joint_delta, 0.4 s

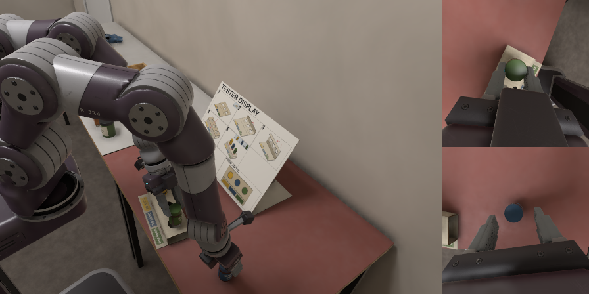R joints 52 27 57 87 101 15 28, 323 -436 890, 32 0 -95, 0 -100 0, 64. L joints -50 54 17 89 -95 -16 55, 325 -223 905, -1 -41 -91, -100 4 -1, 36. Torso joints 818. Base. Camera -4 -692 1586, 58 53 -63, 70 -71 5

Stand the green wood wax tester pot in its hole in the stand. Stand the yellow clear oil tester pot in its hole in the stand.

R488530545432534500477486 L503512535466545499450465 B500500500
